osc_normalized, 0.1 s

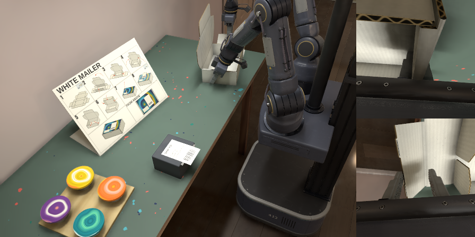R 477 -290 72, -1 7 -100, -22 97 7, 46. L 421 53 18, 42 10 -90, -22 98 0, 9. Base. Camera -63 1113 872, 41 -61 -68, -87 -48 -9

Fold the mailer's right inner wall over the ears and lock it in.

[0.023, -0.011, 0.014, 0.011, -0.009, 0.004, 0.74, 0.000, 0.002, 0.000, 0.000, 0.000, 0.000, 1.00, 0.000, 0.000, 0.000]
